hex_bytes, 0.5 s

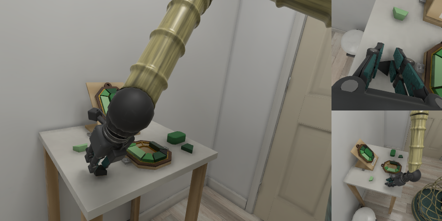R -154 281 461, -43 78 46, 74 0 68, 24. Base. Camera 325, 3 26 96, 99 -11 0

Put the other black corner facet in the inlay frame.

9D5ABD7369C18075D2FE9800800800
